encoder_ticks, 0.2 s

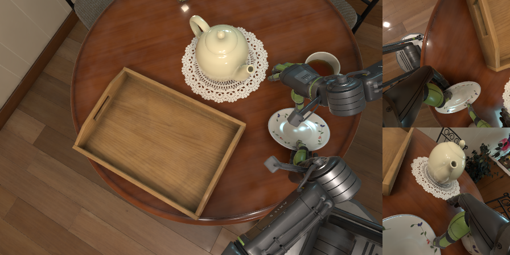R joints 27 67 -42 134 25 -91 84, 403 -320 22, 7 -4 -100, 87 -49 8, 96, tips 15 -9 122, 21 106 124, 4 106 125, -13 107 122, -28 104 102. L joints 81 -3 -94 109 68 -78 -142, 315 -181 52, 25 -77 -59, 11 -58 80, 1, tips 15 -35 123, 20 -52 125, 5 -51 124, -13 -48 121, -28 -50 109. Torso joints 299. Camera 398 38 775, 24 -19 -95, -87 -48 -12
2355,2812,1565,3576,2331,1013,3002,96,15,-9,122,21,106,124,4,106,125,-13,107,122,-28,104,102,2974,2017,978,3284,2817,1158,437,1,15,-35,123,20,-52,125,5,-51,124,-13,-48,121,-28,-50,109,299

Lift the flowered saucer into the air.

2353,2812,1564,3576,2326,1013,3003,96,16,-8,123,21,106,124,4,106,125,-13,107,122,-28,104,102,2974,2018,979,3284,2816,1159,436,0,18,-55,115,20,-39,119,5,-46,122,-12,-46,120,-27,-50,109,299
